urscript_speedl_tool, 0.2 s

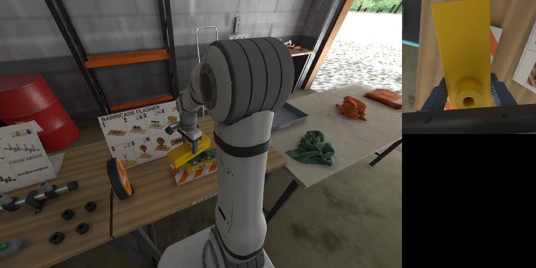R -51 509 486, 0 100 0, -67 0 74, 60. Base. Camera 1559, 0 66 75, 100 0 0

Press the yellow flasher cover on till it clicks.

speedl(in_tool([-0.217, -0.029, 0.056, 0.01, 0.00, 0.94]), a=5)
rq_move(140)
set_base([0.000, 0.000, 0.00])
